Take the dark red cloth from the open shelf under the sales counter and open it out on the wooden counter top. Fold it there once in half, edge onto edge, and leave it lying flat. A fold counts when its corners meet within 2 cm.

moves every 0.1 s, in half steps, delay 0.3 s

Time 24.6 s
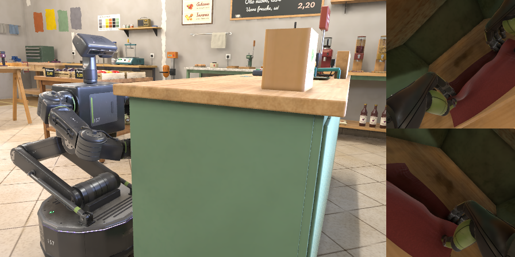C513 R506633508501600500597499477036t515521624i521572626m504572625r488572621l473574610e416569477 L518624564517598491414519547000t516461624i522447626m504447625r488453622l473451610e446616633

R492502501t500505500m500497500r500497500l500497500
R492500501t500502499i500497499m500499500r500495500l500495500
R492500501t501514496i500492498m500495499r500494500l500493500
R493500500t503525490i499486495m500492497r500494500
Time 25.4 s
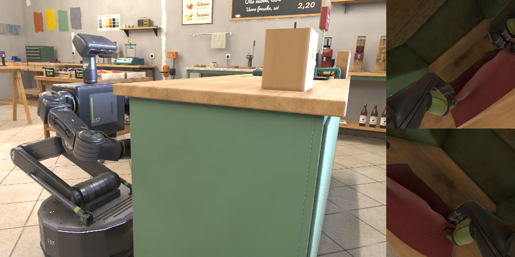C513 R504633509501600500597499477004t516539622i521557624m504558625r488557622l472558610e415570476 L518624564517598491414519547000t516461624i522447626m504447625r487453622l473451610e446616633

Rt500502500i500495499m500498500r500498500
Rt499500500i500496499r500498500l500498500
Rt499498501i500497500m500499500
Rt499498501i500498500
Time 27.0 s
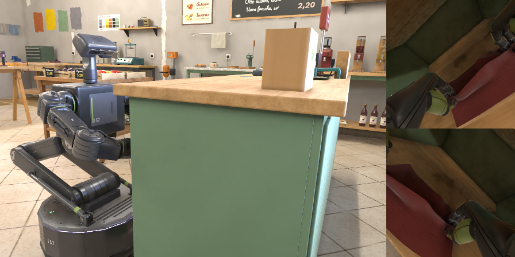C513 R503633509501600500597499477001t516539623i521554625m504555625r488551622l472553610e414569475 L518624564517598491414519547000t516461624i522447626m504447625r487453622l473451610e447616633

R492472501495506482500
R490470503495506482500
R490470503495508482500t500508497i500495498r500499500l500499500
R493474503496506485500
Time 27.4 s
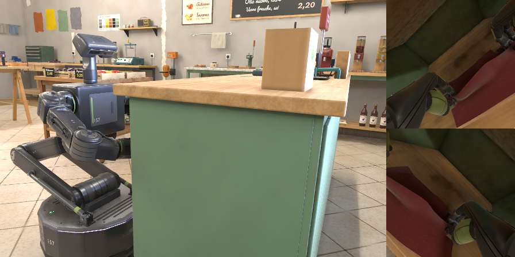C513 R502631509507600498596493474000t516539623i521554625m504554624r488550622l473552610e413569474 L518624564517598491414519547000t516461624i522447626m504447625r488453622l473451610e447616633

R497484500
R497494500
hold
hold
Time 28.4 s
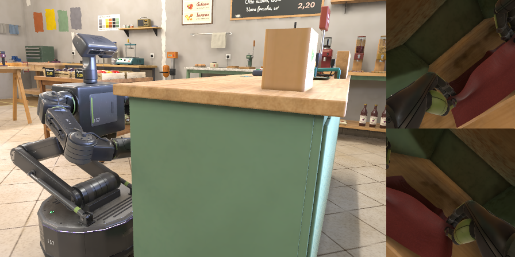C513 R500625510520598494593479470000t516539623i521554625m504554624r488549622l473551610e410570471 L518624564517598491414519547000t516461624i522447626m504447625r487453622l473451610e447616633

R426476529495518487500e490512498 L460470523492500487500
R422486524495516489500e488518499 L453478521494500488500
R419496522496514492500e486524500 L445488520494500491500
R417504518496510495500e480526498 L435500516497500493500
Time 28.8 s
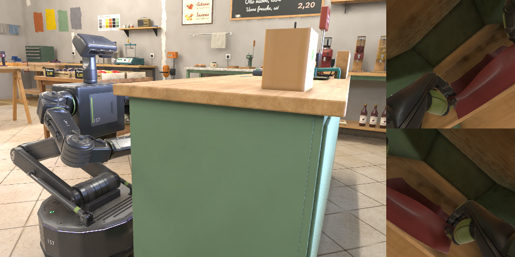C513 R489621515526596489588471462000t516539623i521554625m504554624r488549622l473551610e407572470 L512619568525596487416528546000t516461624i522447626m504447625r487453622l473451610e441618639

R415512514497506498500e475524494 L428508513
R414520508e469524493 L421518508
R416524505502502501500e464524492 L418524506
R416526505e462524491 L416524505
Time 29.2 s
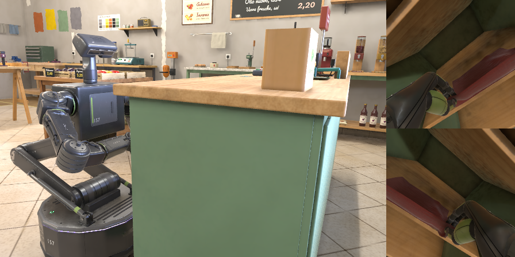C513 R474620519531594484583465456000t516539623i521554625m504554624r488549622l473551610e404577470 L502617571530594483418535545000t516461624i522447626m504447625r487453622l473451610e430619646

R422524504500500503500e466522493 L421522505
R452516503e478514497 L451514504
R484506501 L483506500500502503500
hold
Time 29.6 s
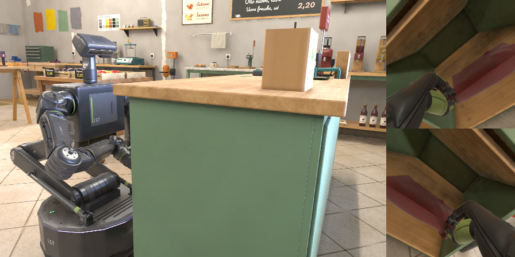C513 R454625521531594484582465454000t516539623i521554625m504554624r488549622l473551610e396582468 L483623573531594483418535545000t516461624i522447626m504447625r487453622l473451610e414620651

hold
hold
hold
R501500498 L503500500
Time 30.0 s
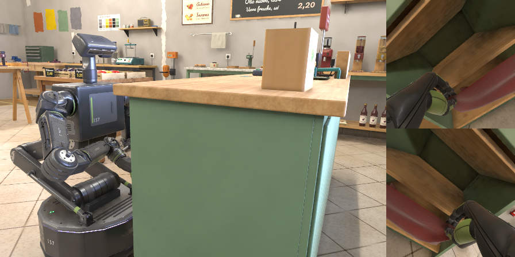C513 R450627521530594484582466455000t516539623i521554625m504554624r488549622l473551610e393584467 L478624573530594483418534546000t516461624i522447626m504447625r488453622l473451610e407619653

hold
R501500498
L502500501
hold
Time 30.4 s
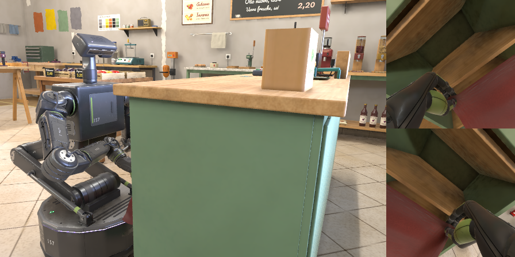C513 R450627521530594484582466455000t516539623i521554625m504554624r488549622l473551610e393584467 L478624573530594484418534546000t516461624i522447626m504447625r488453622l473451610e408619652

hold
hold
hold
R501496498 L500496500
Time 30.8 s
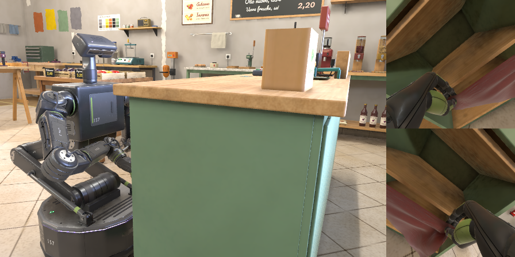C513 R450627521530594484582466455000t516539623i521554625m504554624r488549622l473551610e393584467 L479624573530594483418534546000t516461624i522447626m504447625r488453622l473451610e408619653

R501490498e502490501 L501490498e500492500
R500484500e502482501 L501484498e500482500
R500478500e502476501 L500478500e499474502
R500472500e500472500 L500472500e499470502
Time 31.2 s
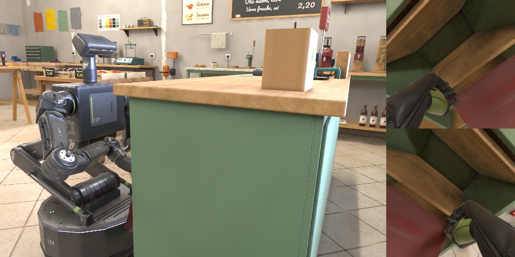C513 R450626521530594484582466455000t516539623i521554625m504554624r488549622l473551610e393584467 L479624573530594484418534546000t516461624i522447626m504447625r488453622l473451610e408619653

R501464498e500466500 L500464500e500464500
R501458498e500462500 L501458498e500460500
R500454500e500458500 L501452498e503458500
R500448500e503454500 L502448501e504458498
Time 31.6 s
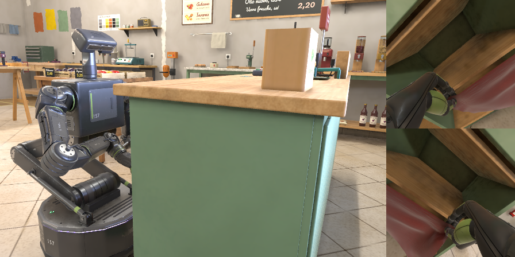C513 R450621521530594484582466455000t516539623i521554625m504554624r488549622l473551610e394579467 L479619573530594484418534546000t516461624i522447626m504447625r488453622l473451610e408614653

R500448500e503456500 L502448501e504460498
R500454500e500458500 L500454500e501460498
R500460500e500460500 L500458500e499458502
R501460498e500458500 L500460500e499458502
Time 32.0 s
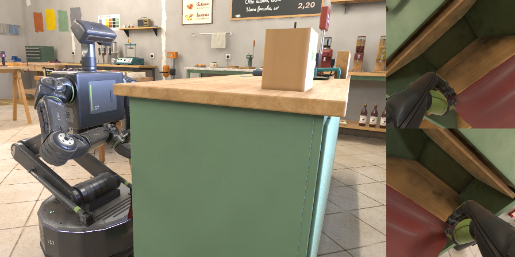C513 R450611521530594484582466455000t516539623i521554625m504554624r488549622l473551610e394570467 L479608573530594483418534546000t516461624i522447626m504447625r488453622l473451610e408605652

R501458498e500458500 L503460500e500458500
R501456498e500458500 L501458498e500458500
R500456500e500458500 L500456500e500458500
R500458500e500460500 L500458500e499458502
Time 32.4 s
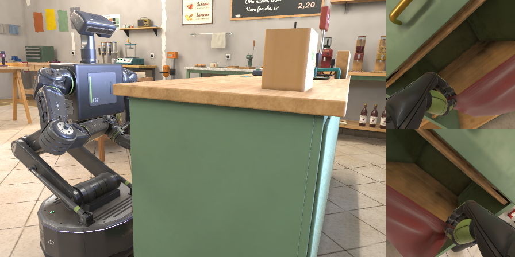C513 R450602521530594484582466455000t516539623i521554625m504554624r488549622l473551610e394561467 L478599573530594483418534546000t516461624i522447626m504447625r488453622l473451610e409597652

R500460500e500460500 L502460501e499458502
R500458500e500460500 L502458501e500458500
R500458500e500458500 L500458500e500458500
R501458498e500458500 L501458498e499458502
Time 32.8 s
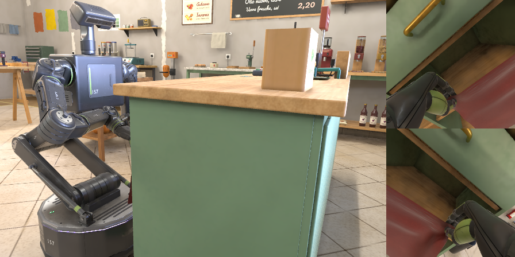C513 R450593521530594484582466455000t516539623i521554625m504554624r488549622l473551610e394551467 L478591573530594483418534546000t516461624i522447626m504447625r488453622l473451610e409588652

R501456498e500458500 L501456498e500458500
R501456498e500458500 L500456500e500458500
R500458500e500458500 L500458500e499458502
R500460500e500458500 L500460500e499458502
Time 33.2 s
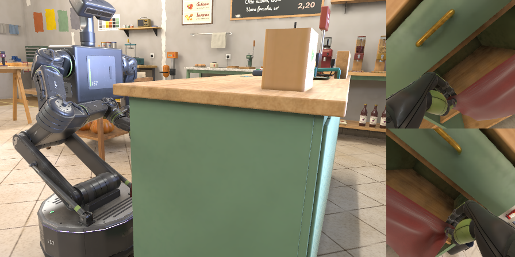C513 R450583521530594484582466455000t516539623i521554625m504554624r488549622l473551610e394543467 L479581573530594483418534546000t516461624i522447626m504447625r488453622l473451610e409579652

R500460500e500460500 L500460500e499458502
R500460500e500460500 L500460500e499458502
R500456500e500458500 L502456501e500458500
R500456500e500458500 L502456501e500458500
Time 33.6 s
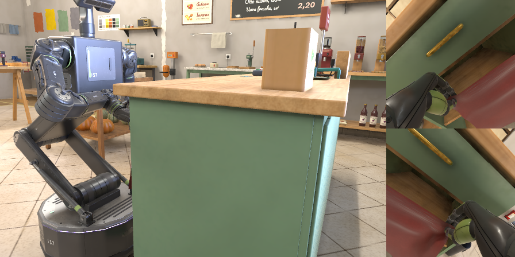C513 R450575521530594484582466455000t516539623i521554625m504554624r488549622l473551610e394534467 L479572573530594483418534546000t516461624i522447626m504447625r488453622l473451610e409570652

R501456498e500458500 L500454500e501458498
R501458498e500458500 L500458500e500458500
R500460500e500460500 L501460498e499458502
R500458500e500458500 L500458500e499458502
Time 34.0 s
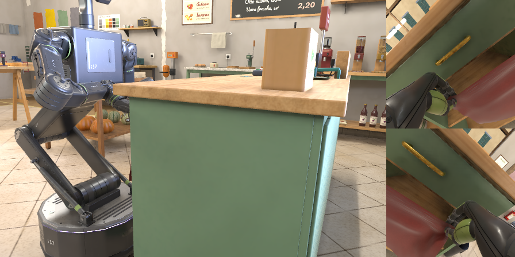C513 R450567521530594484582466455000t516539623i521554625m504554624r488549622l473551610e394525467 L479564573530594483418534546000t516461624i522447626m504447625r488453622l473451610e409561652

R500456500e500458500 L500456500e500458500
R500456500e500458500 L500456500e500458500
R500458500e500458500 L500456500e500458500
R500458500e500458500 L500458500e499458502
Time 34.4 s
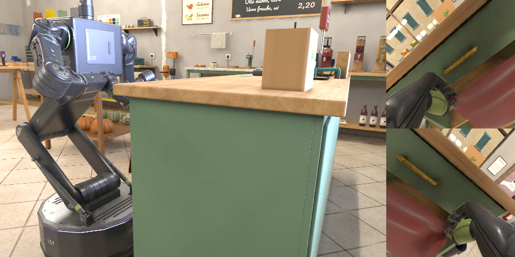C513 R450557521530594484582466455000t516539623i521554625m504554624r488549622l473551610e394516467 L479554573530594483418534546000t516461624i522447626m504447625r488453622l473451610e409552652

R500456500e500458500 L500456500e500458500
R500456500e500458500 L500456500e502458501
R500456500e500458500 L500456500e502458501
R500456500e500458500 L500458500e500458500
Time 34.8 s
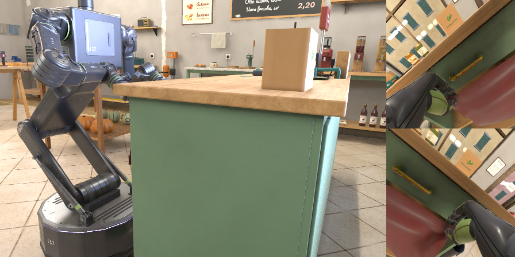C513 R450548521530594484582466455000t516539623i521554625m504554624r488549622l473551610e394507467 L479545573530594483418534546000t516461624i522447626m504447625r488453622l473451610e409543652

R500458500e500458500 L500458500e499458502
R498458499e500458500 L500458500e499458502
R498460499e500458500 L500458500e499458502
R500462500e499460502 L500462500e496458502
